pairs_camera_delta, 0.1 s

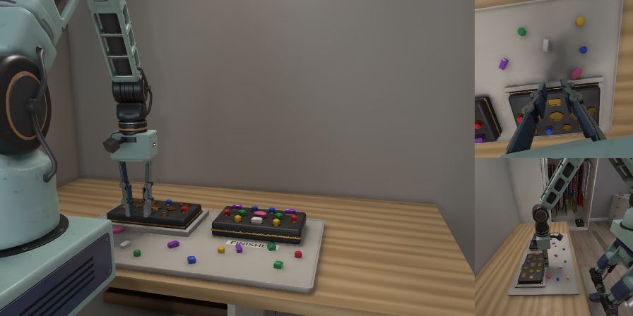R -236 116 1021, 1 97 23, -99 -2 12, 30. Base. Camera 417, 0 -97 -23

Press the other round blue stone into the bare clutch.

position x=-42 y=+11 z=-18 rotation rx=-0.2 ry=-0.2 rz=+0.1
